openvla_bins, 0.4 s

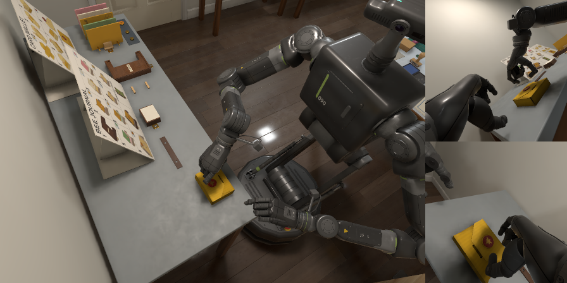R 2 121 970, -13 59 80, -57 61 -55, 26, tips 16 19 107, 16 77 109, 6 43 74, -10 40 66, -21 39 59. L 131 216 901, -82 14 56, 53 57 63, 32, tips 15 -14 124, 15 -79 125, 6 -44 75, -10 -40 66, -22 -39 60. Base. Camera 1738, 9 -54 -84

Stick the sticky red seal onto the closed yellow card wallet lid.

139 77 133 91 98 128 142 131 117 141 128 136 141 128 128 128 128 128 128 128 128 128 128 127 128 128 128 128 84 128 128 128 128 128 128 128 128 128 128 128 128 128 128 128 128 128 128
